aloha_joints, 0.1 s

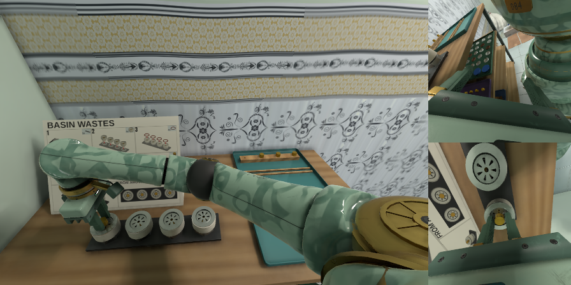R joints 80 5 -61 68 107 -133 -129, 577 -32 76, 0 0 -100, -78 63 0, 24. L joints 6 20 -21 118 -137 112 -156, 272 37 -18, -35 -82 -45, -53 57 -63, 110. Torso joints 251. Base. Head -43 33. Camera 169 -61 506, 61 -57 -54, -68 -73 0
[0.102, 0.345, -0.375, 2.062, -2.395, 1.951, -2.720, 1.00, 1.389, 0.086, -1.059, 1.191, 1.869, -2.314, -2.253, 0.22, 0.251, 0.000, 0.000, 0.000, -0.749, 0.575]

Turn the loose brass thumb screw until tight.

[0.102, 0.345, -0.375, 2.062, -2.395, 1.951, -2.720, 1.00, 1.383, 0.080, -1.044, 1.189, 1.864, -2.329, -2.380, 0.11, 0.251, 0.000, 0.000, 0.000, -0.749, 0.576]
